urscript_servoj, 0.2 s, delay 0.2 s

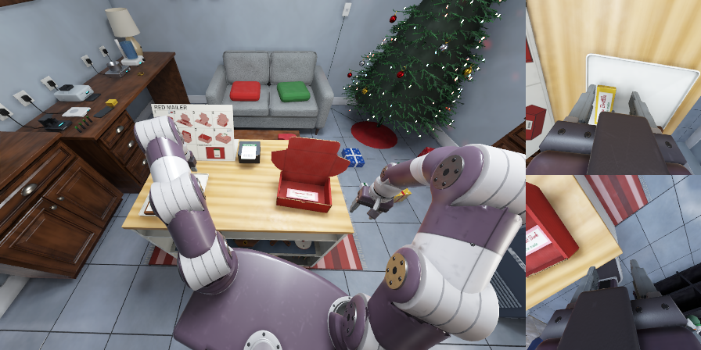R joints 5 25 9 110 0 35 -2, 433 -220 929, 1 0 -100, -6 -100 0, 60. L joints 47 43 16 76 0 45 -120, 386 539 871, 0 0 -100, -95 -30 0, 62. Torso joints 674. Base. Head 21 52. Camera 13 28 1543, 58 22 -79, 35 -94 0
servoj([0.0855, 0.4359, 0.1628, 1.9198, 0.0002, 0.6161, -0.0263]) # right
rq_move(93) # right
servoj([0.8214, 0.7534, 0.2811, 1.3281, -0.0006, 0.7812, -2.0872]) # left
rq_move(86) # left
set_torso([0.674])
set_base([0.000, 0.000, 0.0000])
set_head([0.3602, 0.9009])

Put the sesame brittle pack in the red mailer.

servoj([0.0874, 0.4372, 0.1629, 1.9187, 0.0003, 0.6164, -0.0281]) # right
servoj([0.9449, 0.9650, 0.1803, 1.0713, -0.0082, 0.9214, -2.1695]) # left
rq_move(95) # left
set_base([0.000, 0.000, -0.0001])
set_head([0.3582, 0.9009])
